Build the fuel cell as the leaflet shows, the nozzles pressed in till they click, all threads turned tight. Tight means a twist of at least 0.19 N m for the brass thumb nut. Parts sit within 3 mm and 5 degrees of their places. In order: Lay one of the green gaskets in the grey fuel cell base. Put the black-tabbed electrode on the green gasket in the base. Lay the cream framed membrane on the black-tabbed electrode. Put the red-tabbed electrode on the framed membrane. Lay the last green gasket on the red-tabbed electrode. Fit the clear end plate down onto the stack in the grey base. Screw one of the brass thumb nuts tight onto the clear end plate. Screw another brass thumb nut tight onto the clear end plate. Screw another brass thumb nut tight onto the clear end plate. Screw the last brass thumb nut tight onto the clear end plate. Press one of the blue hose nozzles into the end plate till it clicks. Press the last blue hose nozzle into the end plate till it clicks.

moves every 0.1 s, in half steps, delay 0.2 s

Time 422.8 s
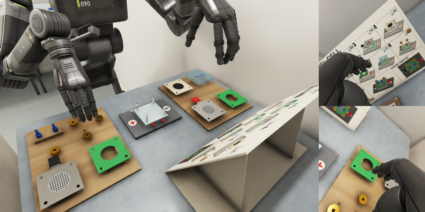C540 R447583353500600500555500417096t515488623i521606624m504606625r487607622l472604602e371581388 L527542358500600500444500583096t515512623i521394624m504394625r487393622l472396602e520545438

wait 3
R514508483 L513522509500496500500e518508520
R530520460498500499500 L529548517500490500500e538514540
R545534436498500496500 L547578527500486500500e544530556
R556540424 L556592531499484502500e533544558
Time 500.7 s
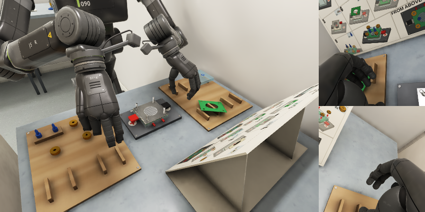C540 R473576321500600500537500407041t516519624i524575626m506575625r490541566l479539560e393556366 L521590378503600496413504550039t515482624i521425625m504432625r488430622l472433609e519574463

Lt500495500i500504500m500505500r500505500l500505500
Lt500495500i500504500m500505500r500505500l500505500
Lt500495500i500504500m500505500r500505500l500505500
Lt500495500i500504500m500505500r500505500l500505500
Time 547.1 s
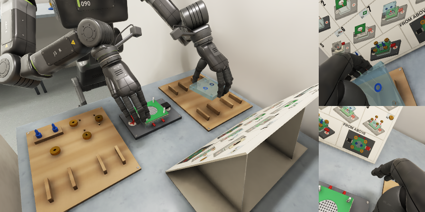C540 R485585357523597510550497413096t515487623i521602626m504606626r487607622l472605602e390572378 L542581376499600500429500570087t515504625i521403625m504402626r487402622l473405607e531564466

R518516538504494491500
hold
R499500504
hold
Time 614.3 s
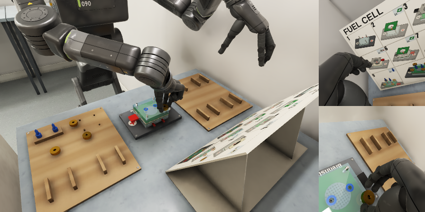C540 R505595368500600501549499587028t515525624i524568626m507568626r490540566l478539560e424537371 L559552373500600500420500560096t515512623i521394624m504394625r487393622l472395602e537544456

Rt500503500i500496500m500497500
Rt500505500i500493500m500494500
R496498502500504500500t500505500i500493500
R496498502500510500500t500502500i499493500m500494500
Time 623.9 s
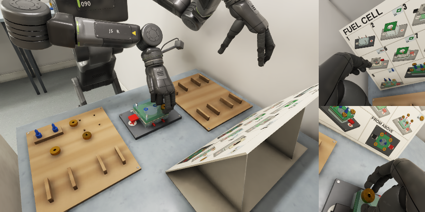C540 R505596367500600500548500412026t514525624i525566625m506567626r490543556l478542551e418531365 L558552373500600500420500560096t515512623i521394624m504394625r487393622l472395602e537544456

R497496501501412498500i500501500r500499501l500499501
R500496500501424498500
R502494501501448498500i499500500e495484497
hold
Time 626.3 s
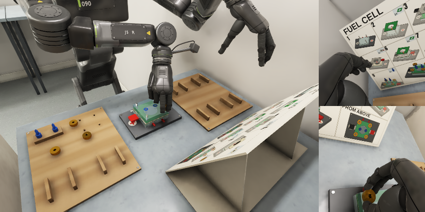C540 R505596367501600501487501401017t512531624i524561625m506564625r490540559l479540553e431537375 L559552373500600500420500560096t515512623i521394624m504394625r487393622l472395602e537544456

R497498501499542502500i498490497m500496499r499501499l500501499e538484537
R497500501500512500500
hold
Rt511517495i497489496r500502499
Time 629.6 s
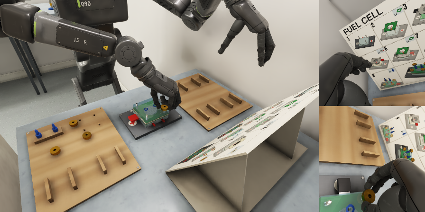C540 R505596368500600500600500494020t515529624i524563626m506566625r490540566l478539559e406523359 L558552373500600500420500560096t515512623i521394624m504394625r487393622l472395602e537544456

R498496499497592501500t505522491i498488496m499486494r500500497l501500497
R497496498498598499500r500500497
R496498495500600500500t511522492r500500497l500500498
R494498494500598500500t513522492i497491497m499485494r500500497l500500498e571518538
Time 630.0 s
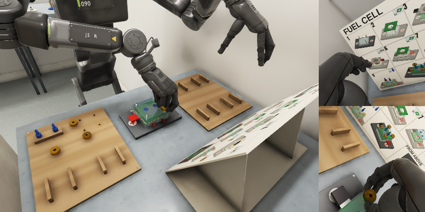C540 R505596368500600501583500444015t509533623i525561625m506565625r490540563l479539556e409530361 L559552373500600500420500560096t515512623i521394624m504394625r487393622l472395602e537544456

R491498492499588502500i498494498m499483493l500500498
R488498492499554502500r500501497l500501498
R485498494501524503500t502520492i498495498m499479491
Rt497514495i498495498m499478491l500501499
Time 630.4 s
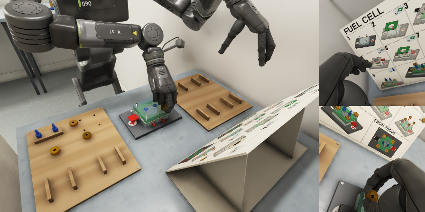C540 R506596369502600500534500406011t518536623i524555623m506567626r490540559l479539553e421534368 L559552373499600500420500559096t515512623i521394624m504394625r487393622l472395602e537544456

R482498495t494512496i498494498r499501499l500501499
Rt496514495m501486495
Rt498507497i500497499m501494498r500501500
Rt500501499i500500499m500501500r501499500l500499501
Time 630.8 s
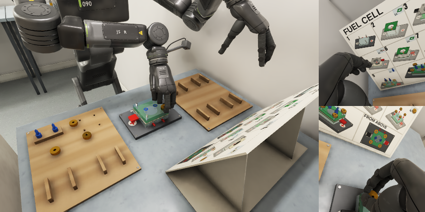C540 R507596368502600500524500403005t522540622i523555624m504565626r490541557l478541551e423535369 L559552373499600500420500560096t515512623i521394624m504394625r487393622l472395602e537544456

Rt499499499i500500499m499501499
Ri499500499m499501499
Rt498498500i499500499m500502499
Rt497497500i499501499m500504500
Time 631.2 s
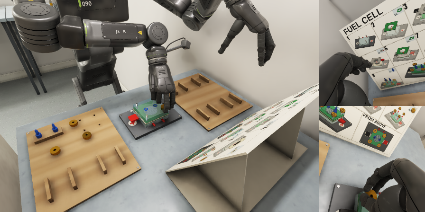C540 R506595368502600500524500403009t525539622i524559624m504567626r491541557l478540552e423535369 L559552373500600500420500560096t515512623i521394624m504394625r487393622l472395602e537544456

Rt493486502i500510500m501507500r500499502l500500503
Rt489482503i500512501m501504500r499501505l501499503
Rt487482503i499512501m502501500r499500505
R499498502t494492501i499504501r500499504l501499504
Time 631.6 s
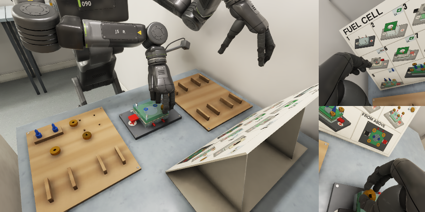C540 R505595368501600500523500403019t524534622i525564624m504572625r491540557l478540553e423535369 L559552373500600500420500560096t515512623i521394624m504394625r487393622l472395602e537544456

Rt499500500i499500500r500499503
Rt502503500i500498500l500500503
R499488502r500500502
R497476501l500500501
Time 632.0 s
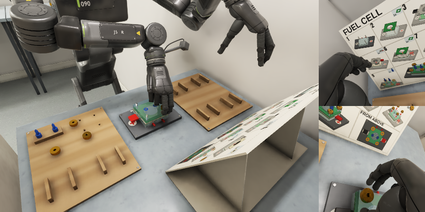C540 R504596367500600500523500403039t513519624i524574625m506573625r490539563l479539557e423535369 L558552373500600500420500560096t515512623i521394624m504394625r487393622l472395602e537544456

R497468501r500501502
R496468502
R496478502
R497488501
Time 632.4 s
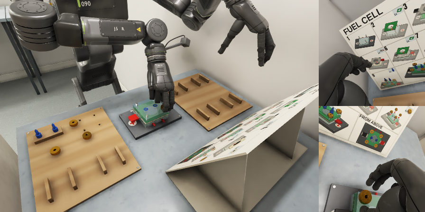C540 R505592367501600500523500403037t515521624i524573625m506573625r490540565l479539559e423533368 L559552373500600500420500560096t515512623i521394624m504394625r487393622l472395602e537544456

hold
hold
hold
R477498492500502500500
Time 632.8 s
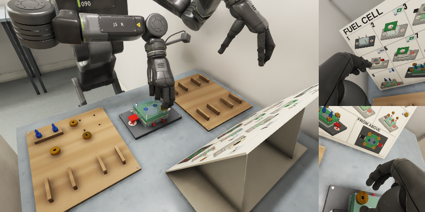C540 R505590368500600500524500403037t515521624i524573625m506573625r490540566l479539559e423532368 L559552373500600500420500560096t515512623i521394624m504394625r487393622l472395602e537544456

R455500484
R430502472500506500500e444496469
R416502467500506500500e431492466
R406500463500508500500
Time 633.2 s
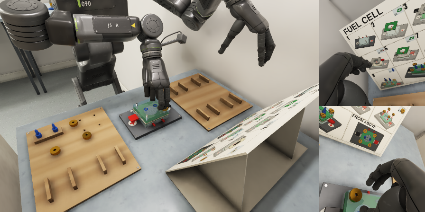C540 R499590366500600500523500403037t515521624i524573625m506573625r490540566l479539559e419532366 L559552373499600500420500560096t515512623i521394624m504394625r487393622l472395602e537544456

R402502463500508500500
R404504464500508500500
R411504467499508502500
R427502472e434492487
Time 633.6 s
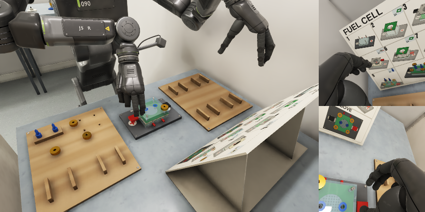C540 R481591358501600500517500401037t515521624i524573625m506573625r490540566l479539559e404532359 L558552373500600500420500560096t515512623i521394624m504394625r487393622l472395602e537544456

R447500481500504500500
R471498490
hold
hold
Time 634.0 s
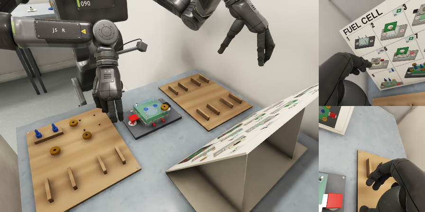C540 R468591353501600500513500401037t515521624i524573625m506573625r490540566l479539559e390531357 L558551373500600500420500560096t515512623i521394624m504394625r487393622l472395602e537544456

hold
hold
hold
hold
R500498500
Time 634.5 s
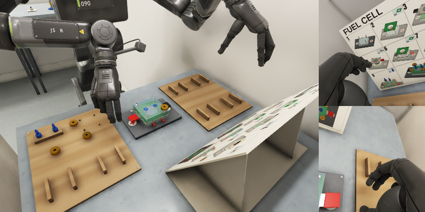C540 R467591353500600500513500401037t515521624i524573625m506573625r490540566l479539559e388531356 L558552373500600500420500560096t515512623i521394624m504394625r487393622l472395602e537544456

hold
hold
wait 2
Re497534508
Re492570516
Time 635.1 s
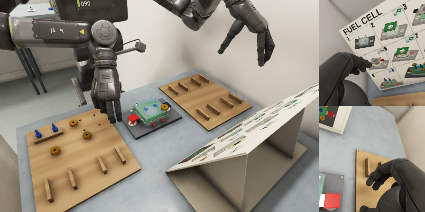C540 R468591352500600500513500401037t515521624i524573625m506573625r490540566l479539559e388531356 L558552373500600500420500560096t515512623i521394624m504394625r487393622l472395602e537544456

R498500503e490588525
Re496588531
R499498502e499588538
Re503588543
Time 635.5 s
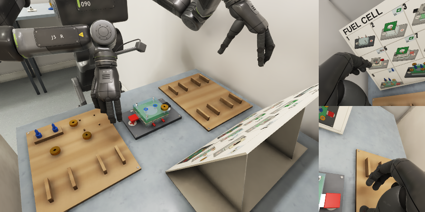C540 R468591353500600500513500401036t515521624i524573625m506573625r490540566l479539559e387542359 L558552373500600500420500560096t515512623i521394624m504394625r487393622l472395602e537544456

R497498501e508584549
Re513580552
Re519576558
Re524572562
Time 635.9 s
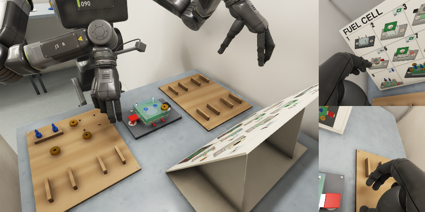C540 R468591353500600500513500401036t515521624i524573625m506573625r490540566l479539559e388563370 L558552373500600500420500560096t515512623i521394624m504394625r487393622l472395602e537544456

Re529568568
Re534562571
Re538554576
Re543550580
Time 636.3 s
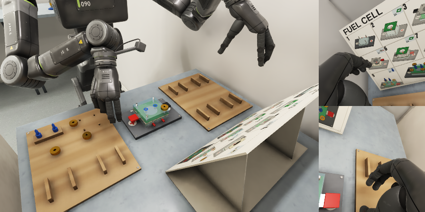C540 R468591353500600501514500401036t515521624i524573625m506573625r490540566l479539559e391574380 L558552373500600500420500560096t515512623i521394624m504394625r487393622l472395602e537544456

Re546542582
R497500501e551536585
Re548524578
R497500501
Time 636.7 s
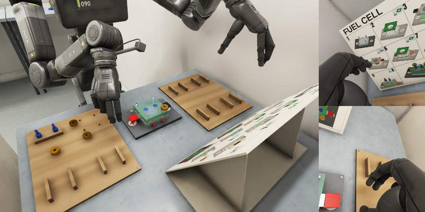C540 R468591353501600501514500401036t515521624i524573625m506573625r490540566l479539559e399584395 L558552373500600500420500560096t515512623i521394624m504394625r487393622l472395602e537544456

hold
hold
hold
hold
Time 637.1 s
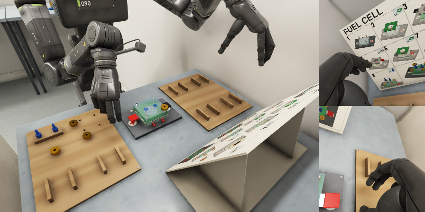C540 R468591353500600500514500401036t515521624i524573625m506573625r490540566l479539559e405587405 L559552373500600500420500560096t515512623i521394624m504394625r487393622l472395602e537544456

R480498494500502500500
R461502486500504500500
R438508478500506500500
R424514473500506500500
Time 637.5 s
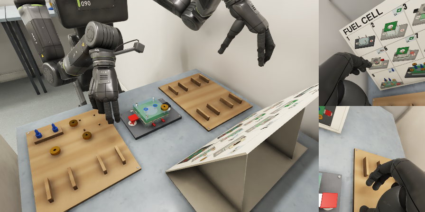C540 R466591352500600500513500401036t515521624i524573625m506573625r490540566l479539559e404587405 L559552373500600500420500560096t515512623i521394624m504394625r487393622l472395602e537544456

R419522470500506500500e429512488
R427528472500506500500e416504477
R438528478e427502482
R458522484500504500500e453502498
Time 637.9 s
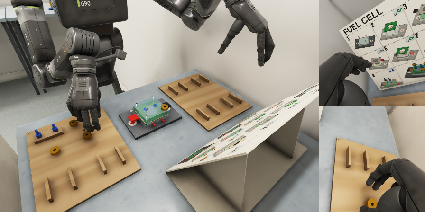C540 R452595346500600500509500400036t515521624i524573625m506573625r490540566l479539559e394590404 L558552373500600500420500560096t515512623i521394624m504394625r487393622l472395602e537544456

R478512493
R493502500
hold
R499498502
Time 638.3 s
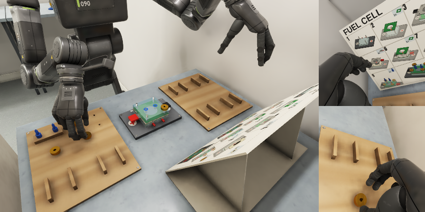C540 R444599343500600500506500400036t515521624i524573625m506573625r490540566l479539559e383590403 L558551373500600500420500560096t515512623i521394624m504394625r487393622l472395602e537544456

hold
R499506502
R499522502
R499532504
R499532504
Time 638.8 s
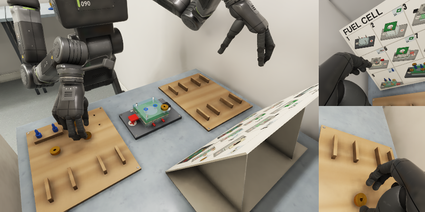C540 R444600343500600500506500400036t515521624i524573625m506573625r490540566l479539559e383590403 L558552373500600500420500560096t515512623i521394624m504394625r487393622l472395602e537544456

R499522502
R499512502
hold
hold
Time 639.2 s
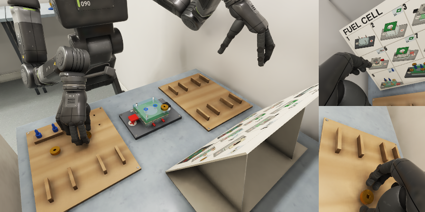C540 R444606344500600500506500400036t515521624i524573625m506573625r490540566l479539559e381592406 L558552373500600500420500560096t515512623i521394624m504394625r487393622l472395602e537544456

hold
Rt500505500i500496500m500495500
hold
Rt500505500i500496500m500495500
Rt500504500i500496500m500495500
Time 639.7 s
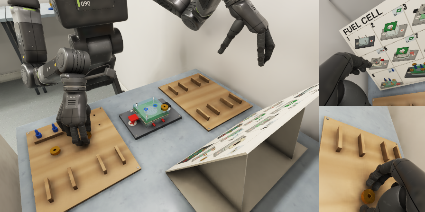C540 R444607344500600500506500400032t515524624i524570625m506570625r490540566l479539559e381592406 L558552373500600500420500560096t515512623i521394624m504394625r487393622l472395602e537544456

Rt500504500i500496500m500495500
Rt500504500i500495500m500495500
Rt500504500i500495500m500495500
Rt500499500i500495500m500500499
